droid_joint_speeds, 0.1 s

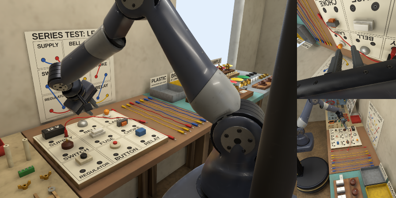R joints -23 45 78 -50 63 41, 596 64 136, 33 -60 -73, -3 77 -64, 24. Torso joints 476. Base. Camera -123 463 467, 67 -65 -34, -70 -72 0

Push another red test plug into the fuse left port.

[0.42, 0.20, -0.47, 0.37, 0.63, -1.85, 0.78, 0.000, 0.000, 0.000, 0.00]
